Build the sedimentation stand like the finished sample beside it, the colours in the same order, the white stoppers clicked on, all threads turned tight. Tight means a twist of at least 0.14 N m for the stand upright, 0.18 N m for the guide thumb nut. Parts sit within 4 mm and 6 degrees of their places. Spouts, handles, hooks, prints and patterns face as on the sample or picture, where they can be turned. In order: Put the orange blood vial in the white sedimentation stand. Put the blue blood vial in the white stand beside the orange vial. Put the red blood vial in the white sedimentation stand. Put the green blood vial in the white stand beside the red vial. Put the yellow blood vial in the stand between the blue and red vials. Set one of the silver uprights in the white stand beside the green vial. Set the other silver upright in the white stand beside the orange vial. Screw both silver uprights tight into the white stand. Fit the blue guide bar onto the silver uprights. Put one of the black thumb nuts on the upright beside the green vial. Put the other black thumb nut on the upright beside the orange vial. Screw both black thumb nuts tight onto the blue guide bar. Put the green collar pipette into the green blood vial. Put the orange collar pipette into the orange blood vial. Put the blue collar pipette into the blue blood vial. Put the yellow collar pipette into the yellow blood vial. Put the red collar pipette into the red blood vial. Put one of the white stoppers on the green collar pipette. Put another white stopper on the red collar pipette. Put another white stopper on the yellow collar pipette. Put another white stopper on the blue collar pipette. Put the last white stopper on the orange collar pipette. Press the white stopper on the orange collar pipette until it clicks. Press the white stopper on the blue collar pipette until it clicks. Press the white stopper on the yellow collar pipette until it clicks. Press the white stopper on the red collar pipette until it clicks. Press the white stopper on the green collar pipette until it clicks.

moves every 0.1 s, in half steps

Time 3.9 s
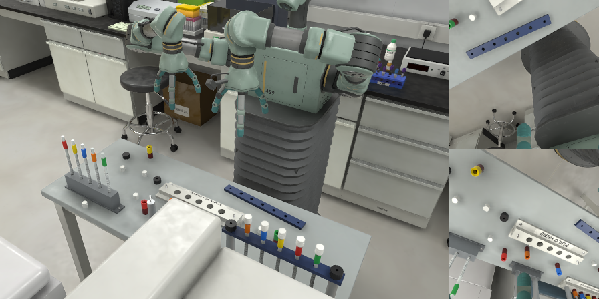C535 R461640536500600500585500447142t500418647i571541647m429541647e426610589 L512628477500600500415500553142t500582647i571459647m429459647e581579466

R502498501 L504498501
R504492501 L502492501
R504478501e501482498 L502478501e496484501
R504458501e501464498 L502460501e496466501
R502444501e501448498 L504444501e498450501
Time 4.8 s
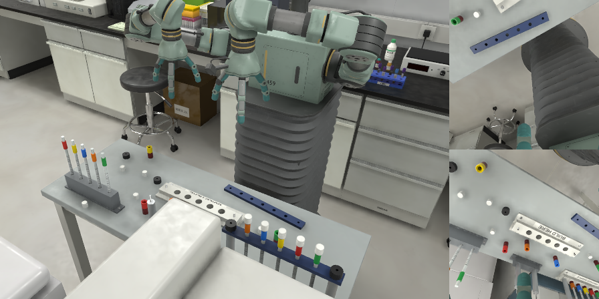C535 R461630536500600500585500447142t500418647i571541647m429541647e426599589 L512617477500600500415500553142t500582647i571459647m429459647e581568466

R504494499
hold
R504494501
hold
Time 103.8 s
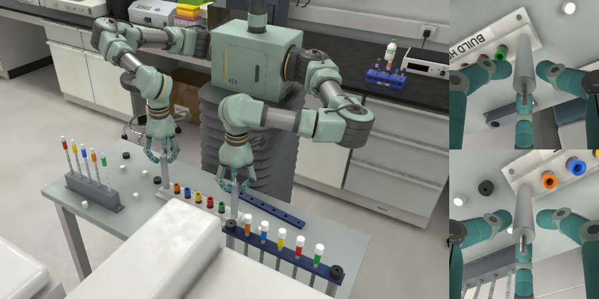C535 R454670487500600500501500400028t500478647i519511646m481511647e412592540 L508670454500600500588500453028t500522646i519489647m481489646e578616448

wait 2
Rt500505500i496498500m505497500 Lt500496500i496502500m503502500
hold
Rt500505500i496498500m505497499 Lt500496500i496502500m503502500
Rt500505500i496497500m506497499 Lt500495500i495503500m504502500
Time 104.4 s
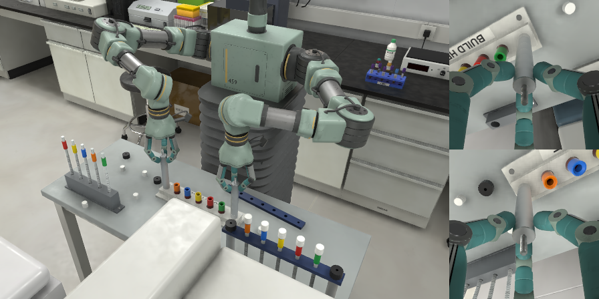C535 R454670487500600500501500400021t500482647i516509647m484509647e412592540 L508670454500600500588500453022t500518647i516491647m483491646e578616448

Rt500500499i496497500m501500499 Lt500501500
Rt500502499i499499500m502499499 Lt500501500i499500500m504502501
Rt500518490i479488486m522487485 Lt500491496i489506494m509505495
Rt500531481i466480470m536479469 Lt500473485i469518476m529517478
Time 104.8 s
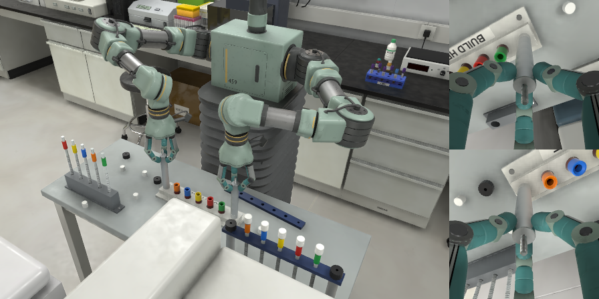C535 R454670487500600500501500400016t500484646i514508646m486508646e412592540 L508670454500600500588500452017t500517646i514492647m486492647e578616448

Rt500532479i464479467m538478466 Lt500462473i457525456m541523457
Lt500468478i462522464m536521466
R501494502498522501500i465480469 L501496502500524500500t500470480i464522467m534520469
R501494502498564501500m536478467 L501496502500566500500
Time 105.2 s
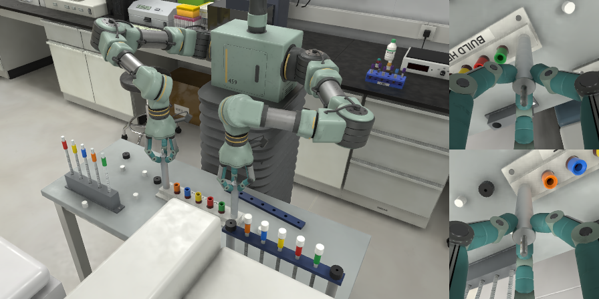C535 R454670487500600500496500400015t500485646i513508646m487508646e412592540 L509670454500600500585500448015t500515646i513491646m487493645e578616449

R501496502500604500500 L501496502500606500500
R501496502500628500500 L501496502500630500500
R501494502500638500500 L501496502500640500500
R501494502498642501500 L501496502500644500500
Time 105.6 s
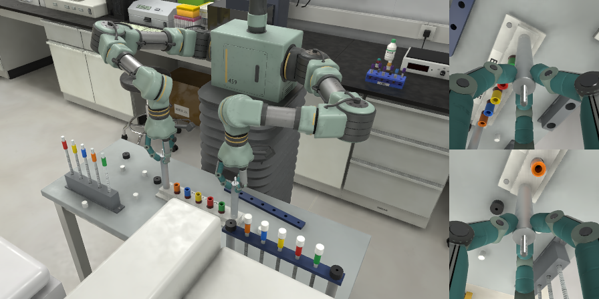C535 R454670487500600501436500423015t500485646i513508646m487508646e411594540 L509670454500600500534500406015t500515646i513491646m487492645e578612449

R501496504498644501500t500532478i463479465m537476464 L501496502500644500500
R501496504498644501500t500535474i460477459m540475458 L501496502500646500500t500467476i461525460m538521463
R501494504500644500500t500538470i458476453m543473451 L501496502500646500500t500464472i458526453m541523456
R501494502499644498500t500539468i456475449m544473448 L501496502501646502500t500461468i456527447m543524450
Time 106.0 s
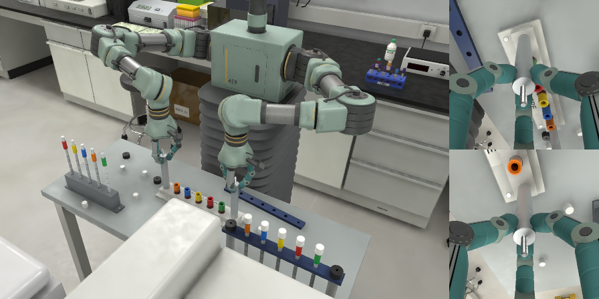C535 R454670487500600500401500490015t500485645i513508645m487509646e410597540 L508670454501600500458500409014t500515645i513491646m487492645e578608449

R501494502500646500500t500538470i458476452m543473451 L501496502501646502500m543525450
R501494504498646501500 L501496502501646502500i456528447
R501494504500644500500t500539468i457475449m544472447 L501496502498646501500
R501494504498644501500 L501496502498646501500
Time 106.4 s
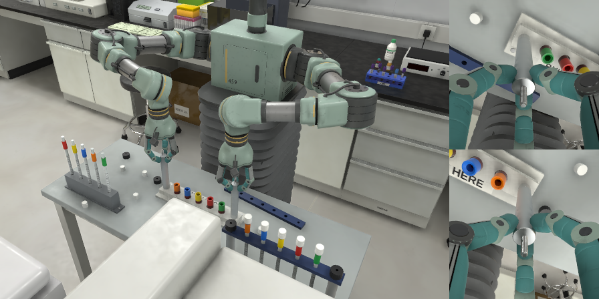C535 R454670487500600500422500563014t500485645i513507645m487509646e409601541 L508670454500600500406500465014t500514645i512491646m487492645e578604450

R501494504500644500500t500537471i457476453m542472452e495534497 L501496502500646500500
R501494504500644500500 L501496502500644500500
R501494502500644500500t500539468i456476449m543472448 L501496502500644500500
R501494504500644500500 L501496502500646500500
